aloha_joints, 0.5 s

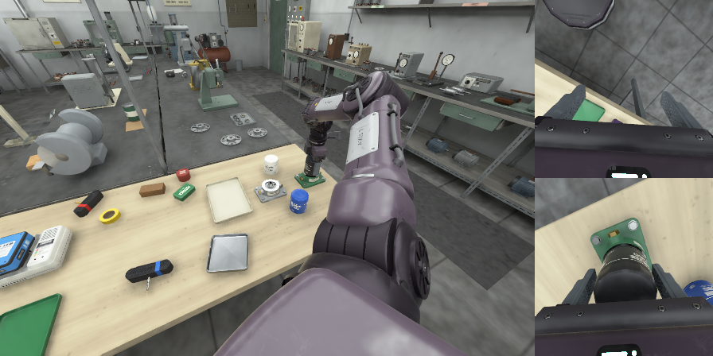R joints -36 114 -14 57 -51 43 33, 338 -730 75, 0 0 -100, -70 71 0, 80. L joints 3 129 12 121 -80 41 128, 363 359 278, 0 0 -100, 0 100 0, 110. Torso joints 674. Base. Head -54 41. Camera 104 -70 593, 44 -61 -66, -81 -59 0
[0.056, 2.254, 0.216, 2.104, -1.396, 0.714, 2.226, 1.00, -0.628, 1.986, -0.243, 1.003, -0.896, 0.746, 0.584, 0.73, 0.674, 0.000, 0.000, 0.000, -0.940, 0.716]

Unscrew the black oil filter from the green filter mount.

[0.056, 2.255, 0.216, 2.103, -1.396, 0.714, 2.226, 1.00, -0.714, 1.879, 0.065, 0.901, -1.153, 0.591, 1.556, 0.73, 0.674, 0.000, 0.000, 0.000, -0.940, 0.716]
